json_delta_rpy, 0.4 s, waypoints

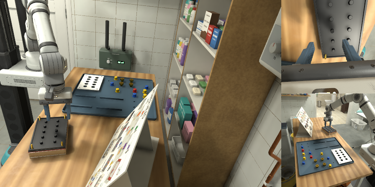R 367 -545 100, 0 0 -100, -97 -25 0, 63. Base. Camera 643 -1196 614, 4 86 -50, 99 1 10

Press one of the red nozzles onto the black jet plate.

{"arm": {"position": {"x": 115.5, "y": 101.7, "z": 6.3}, "rotation": {"roll": 0.1, "pitch": 0.2, "yaw": 0.0}}}
